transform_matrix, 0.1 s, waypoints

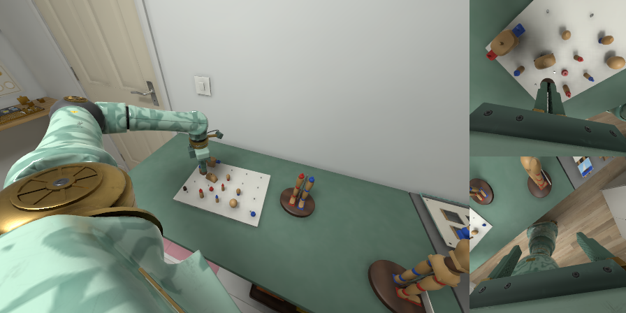R 379 -161 403, 0 0 -100, 0 -100 0, 110. L 365 519 105, -1 0 -100, -35 -94 1, 5. Base. Head 48 40. Camera 129 63 587, 51 57 -64, 74 -67 0
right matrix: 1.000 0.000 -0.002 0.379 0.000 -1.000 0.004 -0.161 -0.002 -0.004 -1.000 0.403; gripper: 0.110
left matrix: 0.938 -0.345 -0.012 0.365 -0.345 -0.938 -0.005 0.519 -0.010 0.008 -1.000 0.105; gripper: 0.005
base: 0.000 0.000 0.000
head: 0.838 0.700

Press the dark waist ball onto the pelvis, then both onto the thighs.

right matrix: 1.000 0.000 -0.001 0.379 0.000 -1.000 0.000 -0.162 -0.001 0.000 -1.000 0.403
left matrix: 0.958 -0.287 -0.007 0.391 -0.287 -0.958 0.001 0.524 -0.007 0.001 -1.000 0.108; gripper: 0.000
head: 0.834 0.698
